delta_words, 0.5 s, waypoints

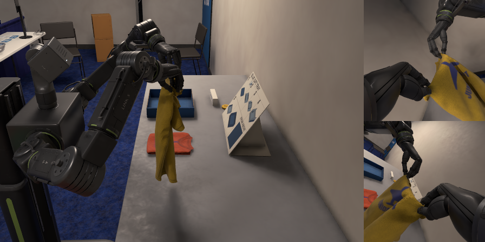R -29 360 907, 27 90 33, 55 -43 72, 0, tips 15 35 104, 18 49 107, 4 46 106, -11 38 102, -23 40 91. L -32 359 1046, 28 90 -32, -60 43 68, 0, tips 13 -32 104, 19 -43 106, 2 -41 106, -11 -38 102, -23 -40 92. Base. Camera 808, 0 46 89, 100 -1 0

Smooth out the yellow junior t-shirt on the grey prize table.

R left 53 down 14 near 5 tipnear 2 cw 1 tipleft 1t503535478i497475487m500488492r500501500l500500500 L left 53 down 15 near 4 tipaway 1 tipleft 2t505464478i495525486m502512493r500500500l500500500 B500500500
